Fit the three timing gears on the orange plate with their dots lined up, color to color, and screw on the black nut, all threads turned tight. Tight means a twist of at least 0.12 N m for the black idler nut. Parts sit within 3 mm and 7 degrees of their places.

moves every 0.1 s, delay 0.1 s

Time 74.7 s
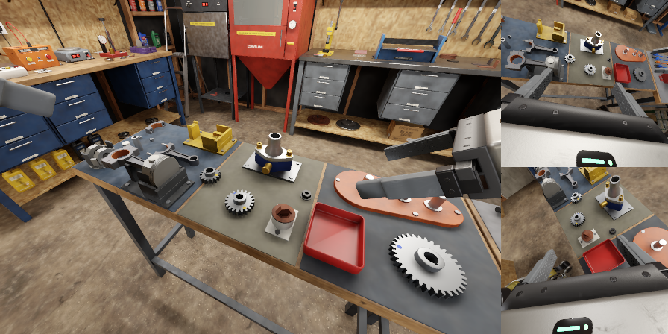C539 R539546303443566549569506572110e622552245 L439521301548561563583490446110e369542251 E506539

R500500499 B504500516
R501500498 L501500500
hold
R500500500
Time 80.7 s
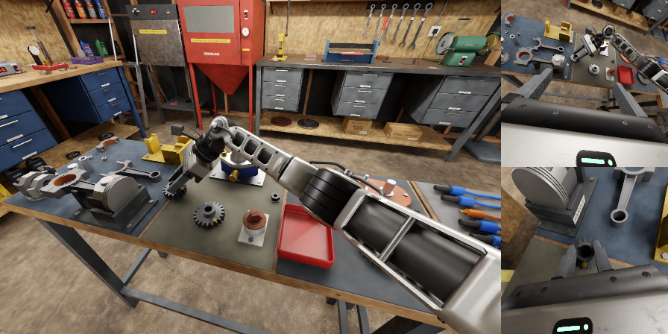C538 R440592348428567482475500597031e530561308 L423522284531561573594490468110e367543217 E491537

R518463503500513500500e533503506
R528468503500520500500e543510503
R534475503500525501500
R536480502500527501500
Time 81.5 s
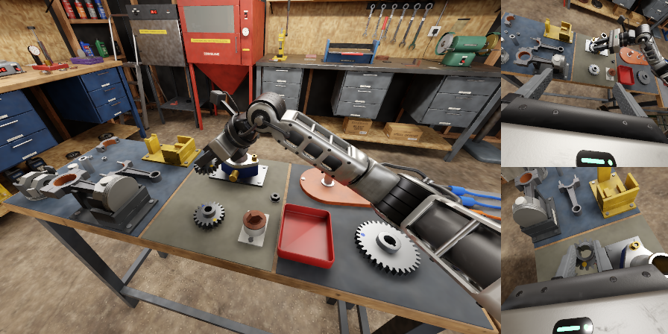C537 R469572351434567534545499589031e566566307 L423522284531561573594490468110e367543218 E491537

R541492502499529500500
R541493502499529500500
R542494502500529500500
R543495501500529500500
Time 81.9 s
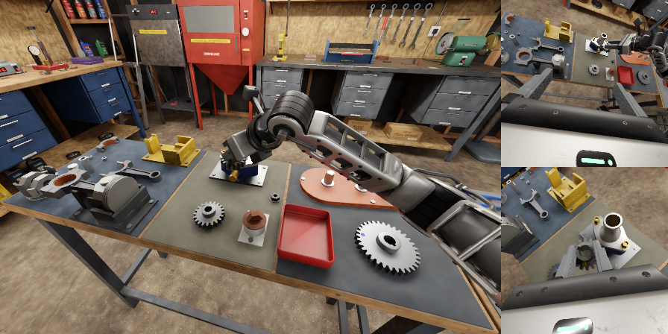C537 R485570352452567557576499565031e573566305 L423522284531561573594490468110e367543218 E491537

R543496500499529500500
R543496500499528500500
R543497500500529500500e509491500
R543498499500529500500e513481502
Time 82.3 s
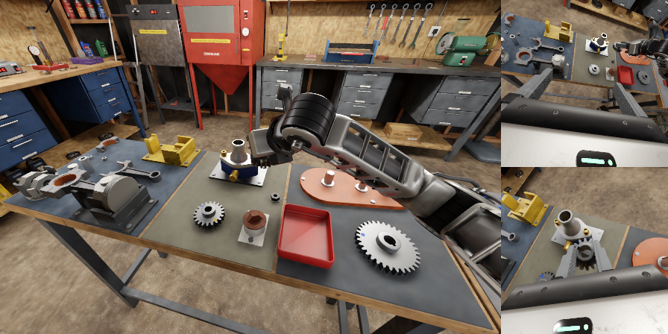C537 R504568353480567572596500527031e578566303 L423522284531561573594490468110e367543217 E491537

R544498498499529499500e514472504
R544497498499529499500e515471503
R543498498500529500500e512471502
R543499497500528500500e512472500
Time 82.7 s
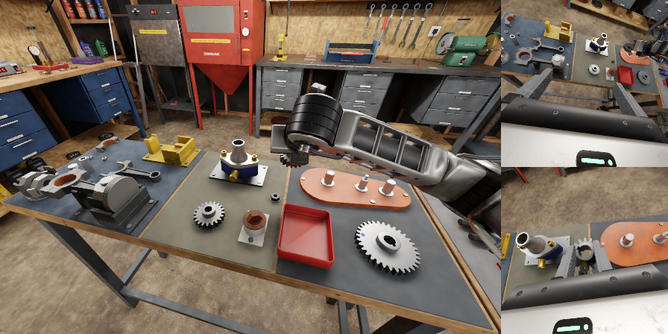C537 R524567352513567573599499483031e584555304 L423522284531561573594490468110e367543218 E491537

R543499496500528500500e510473499
R542499495500528500500e511464498
R542500495500529500500e511456496 Le500500500
R543500494500529500500e509458494
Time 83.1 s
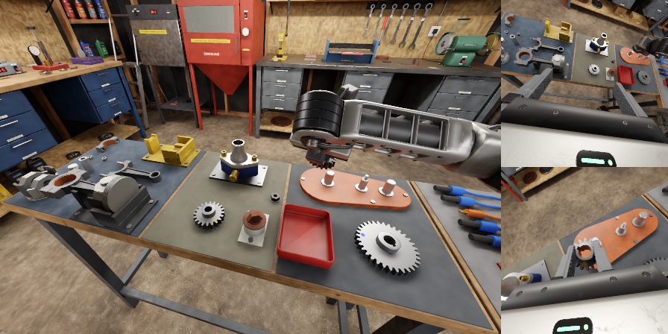C537 R545568351546567558579499438031e590536303 L423522284531561573594490468110e367543218 E491537

R542501494500529500500e505466494
R541501493500529500500e506473493
R540502493500528500500e505478493
R540504493500528500500e505483493
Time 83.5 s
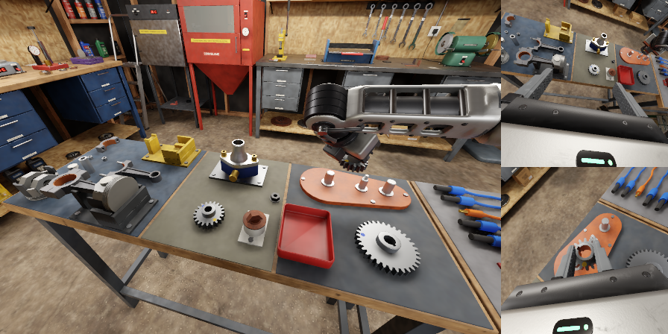C537 R564569348567567533545499411031e593524300 L423522284531561573594490468110e367543218 E491537

R536506493500526500500e503488495
R530506494500522500500e502491496
R523506496500517500500e499491498
R515504497500511500500e499494499
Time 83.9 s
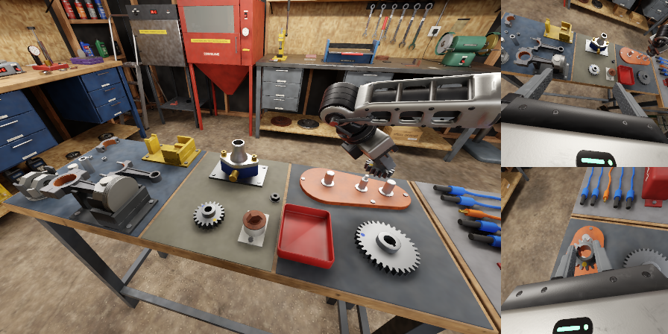C537 R578572345574567508511499401031e594519298 L423522284531561573594490468110e367543218 E491537

R507502499500506500500e499497500
R502501499e499498500
hold
hold
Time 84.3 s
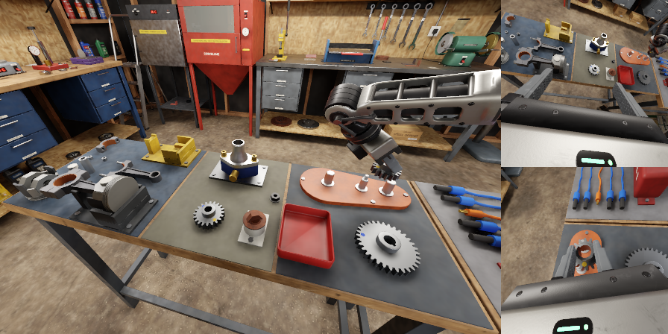C537 R580573345574567504506499400031e594518298 L423522284531561573594490468110e367543218 E491537

R500499500
R507502502
R520508506501500499500
R527513508
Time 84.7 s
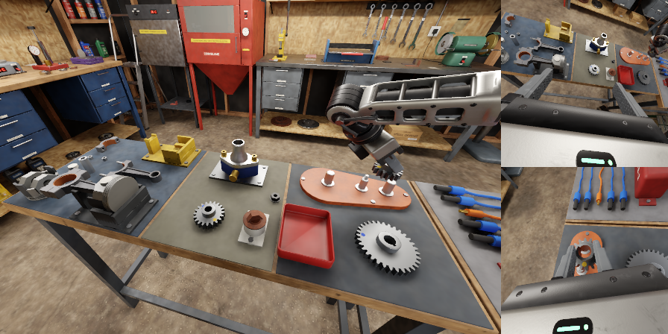C537 R584574346574567504506500400031e596519297 L423521284531561573594490468110e367543218 E491537

R523514506
R514514504
R506515502
R501515500
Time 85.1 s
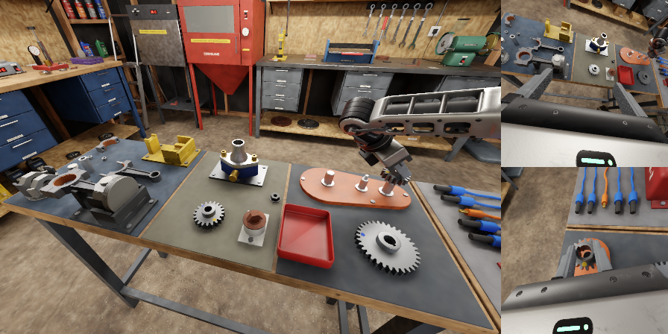C537 R591580348574567504506500400031e598522296 L423521284531561573594490468110e367543218 E491537

R499515500
R499515500
R500517500
R500514500
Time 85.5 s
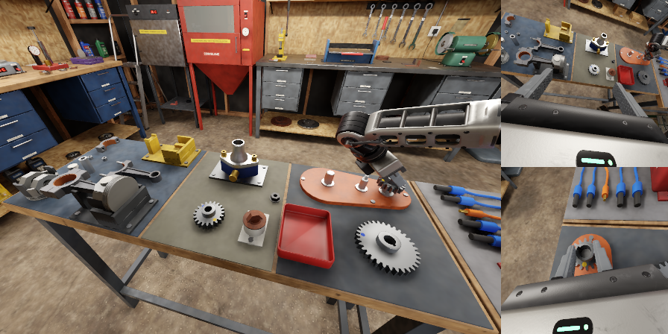C537 R591587348574567504506500400031e597525297 L423521284531561573594490468110e367543218 E491537

R500510500
R500506500
hold
hold
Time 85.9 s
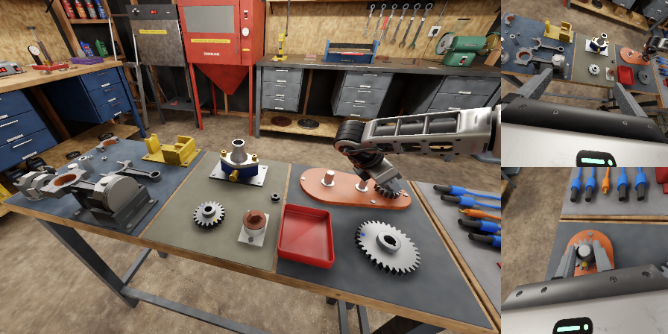C537 R591591348575566504506500400031e597527298 L423521284531561573594490468110e367543218 E491537

R500501500500500500518
hold
hold
hold
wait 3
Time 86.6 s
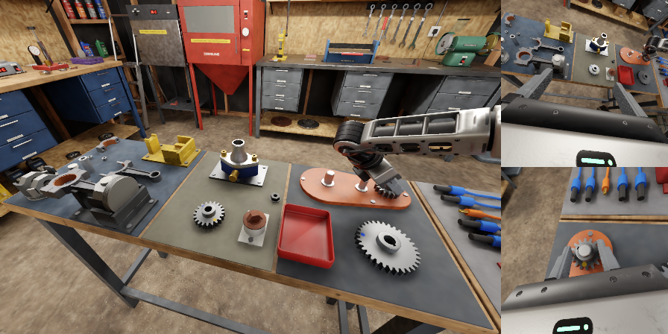C537 R591592348575566504506500400049e597527298 L423521284531561573594490468110e367543218 E491537

hold
R500497500
R500493500
R494485499500498500500
R482476498500494500500e498487499
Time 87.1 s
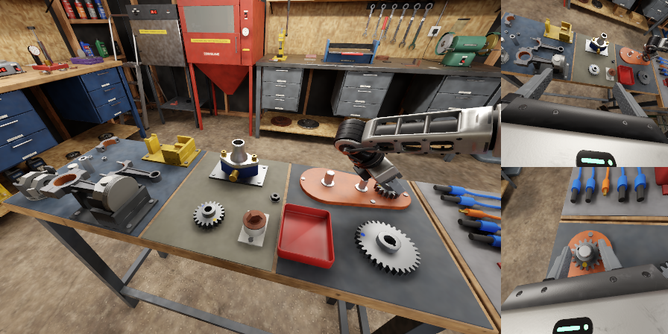C537 R591590348574567504506500400049e597527298 L423521284531561573594490468110e367543218 E491537

R468473495500490500507e493483502
R455478493500486500500
R447484492500483500500
R444488491500482500500
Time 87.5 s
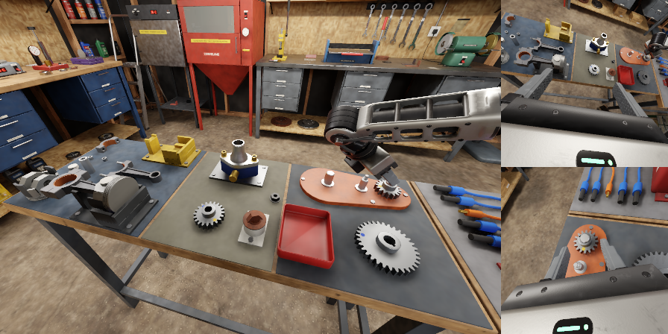C537 R578580346573567516521500402056e594521299 L423522284531561573594490468110e367543218 E491537

R442491490500481500500e471484513
R442494490500482500500e464479513
R443495491500482500500e462482512
R442496491500482500500e459482510
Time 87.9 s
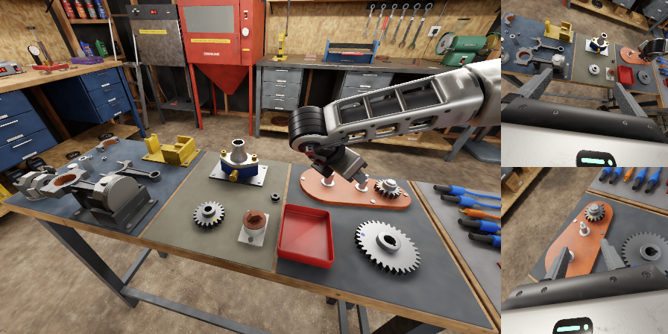C537 R549575341564566538551500414056e577512306 L423521284531561573594490468110e367542218 E491537

R442497490500481500500e458485508
R441498490499481500500e460492507
R441500490499482501500e460497506
R441501490500482501500
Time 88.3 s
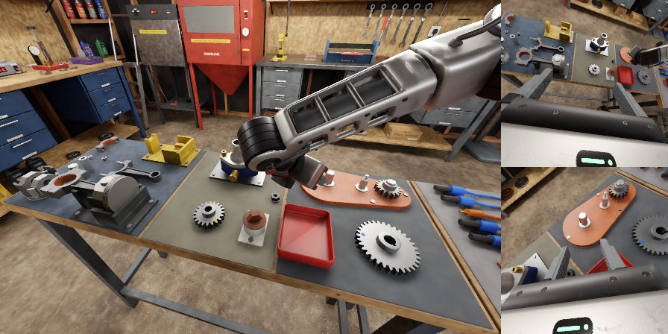C537 R526574337553566553571500430056e563508308 L423521284531561573594490468110e367542218 E491537

R441501490500481500500
R441502490500481500500
R441504489500481501500
R441506489500482501500
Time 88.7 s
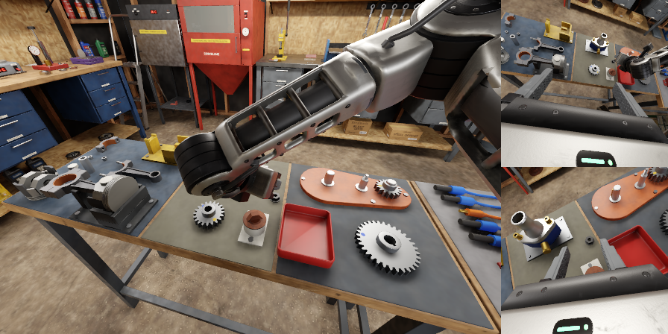C537 R496575331533566567590500456056e540509309 L423521284531561573594490468110e367542218 E491537

R446507490500483500500e465504495
R454508491500485500500e470504494
R465509493500489501500
R478508496500493501500
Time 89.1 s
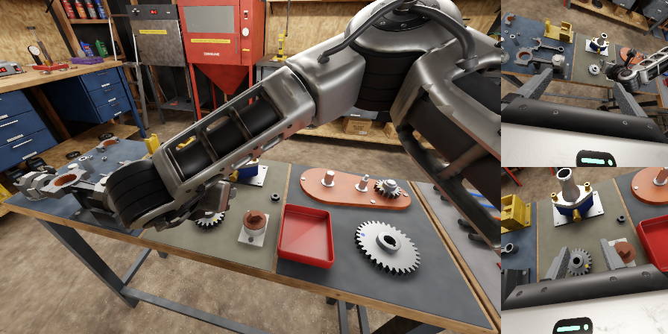C537 R476578327518566573597500476056e529511307 L423522284531561573594490468110e367543218 E491537

R489505498500496500500
R495502499
hold
hold
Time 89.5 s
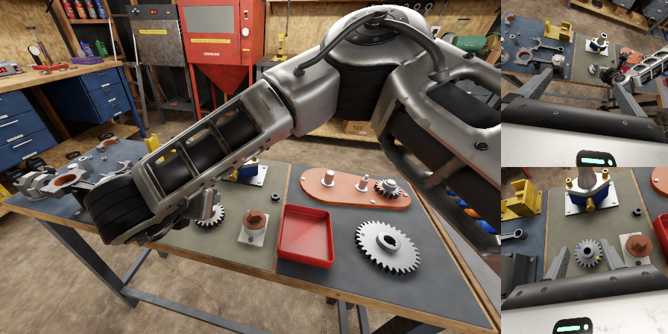C537 R469580326513566574599500483056e524513306 L423522284531561573594490468110e367543218 E491537

hold
hold
R501511507
R502522512499500500500
R502526512
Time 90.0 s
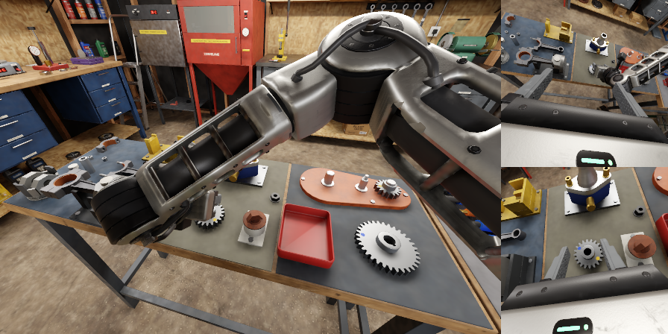C537 R470585328513567573599500483056e525516307 L423522284531561573594490468110e367543218 E491537

R501524508
R501519503
R500514501
R500510500
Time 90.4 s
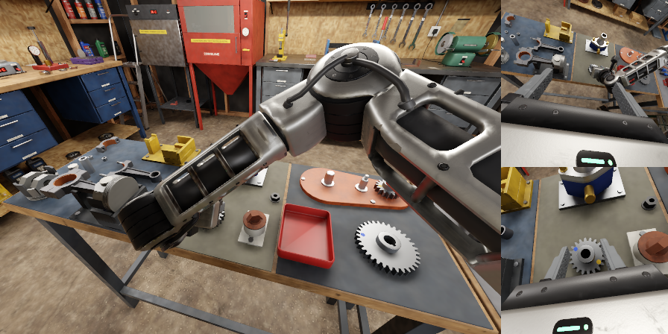C537 R470593330513567573599500483056e524520308 L423522284531561573594490468110e367543218 E491537

R500506499
R500503500
hold
R500500500
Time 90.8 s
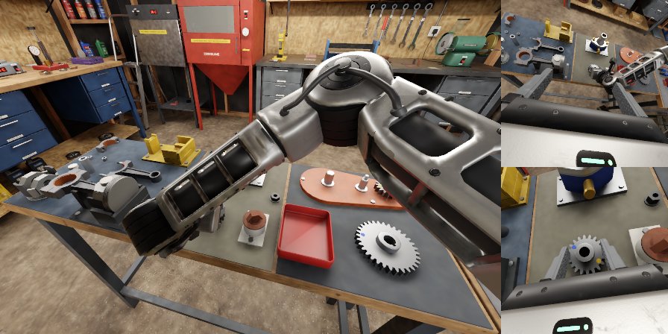C537 R470595330512567573599500483056e523522308 L423522284531561573594490468110e367543218 E491537

hold
R500500500500499500468
hold
R500500500500500500500
hold
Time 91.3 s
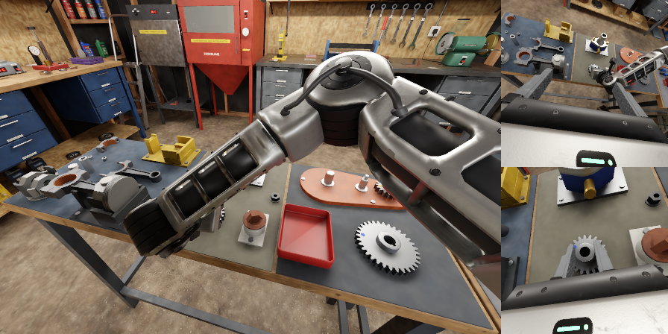C537 R470595330512567573599500484033e523522308 L423522284531561573594490468110e367543218 E491537

R500499500500500500490
R500495500500500500490
R501488500
R504473501
R509459502501499500500e517472498
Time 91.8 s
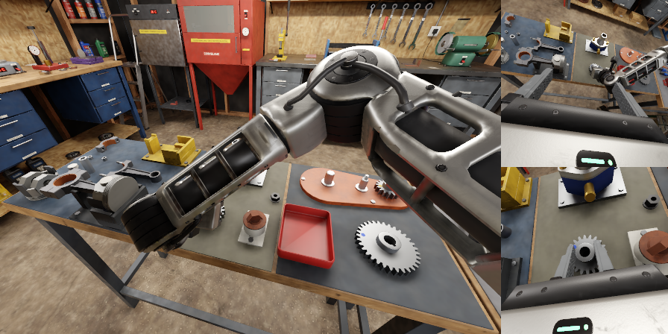C538 R471592330512568573599500484033e524521308 L423522284531561573594490468110e367543218 E491537

R521454505501496500500e533466499
R533456509500494500500e548468499
R543464512500493500500e560474498
R548472512500492500500e566481494
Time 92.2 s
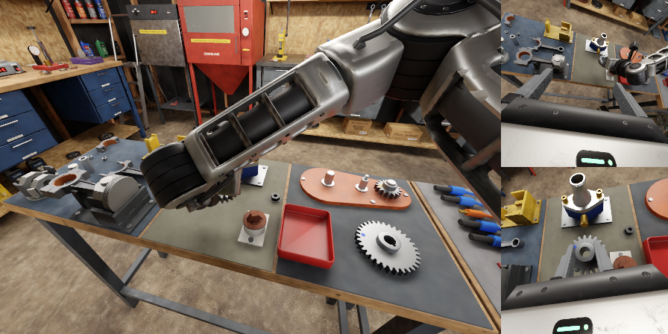C537 R482573334507567574600500491033e539508308 L423522284531561573594490468110e367543218 E491537

R551478512501491500500e571487489
R553482513501491500500e574495483
R555486513500491500500e575502475
R556489512500491499500e574510468
